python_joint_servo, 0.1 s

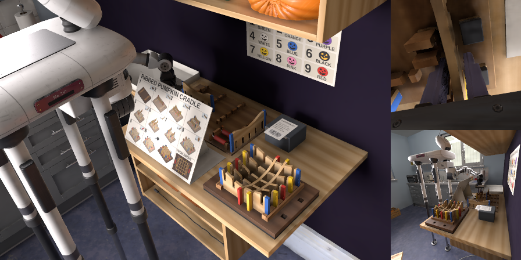R joints -83 101 103 129 89 73 48, 586 127 41, 0 0 -100, -100 6 0, 20. Torso joints 676. Base. Camera -325 -1027 1034, 52 59 -62, 68 -72 -11
arm.servo_j([-1.445, 1.763, 1.794, 2.259, 1.561, 1.276, 0.842])
arm.gripper.move(0.020)
torso.move(0.676)
base.move(0.000, 0.000, 0.000)

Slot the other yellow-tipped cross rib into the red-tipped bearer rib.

arm.gripper.move(0.000)
